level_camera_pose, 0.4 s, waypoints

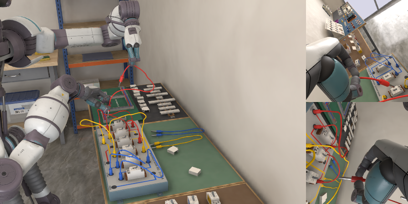R -212 594 1381, 79 62 -4, 9 -5 100, 0, tips 22 43 133, 28 69 134, 9 55 79. L -102 395 1370, 1 100 -3, -25 3 97, 0, tips 24 -48 134, 28 -65 136, 9 -56 79. Base. Camera 843, -1 38 92, 100 4 0
R447649595579562496509495600000t500500500i500500500m500500500 L475599593501600497475503597000t500500500i500500500m500500500 B500500500

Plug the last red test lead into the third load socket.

R447675595586551494512492599000t505521488i503481488 L473614592500600497475503597000t504477485i505521486
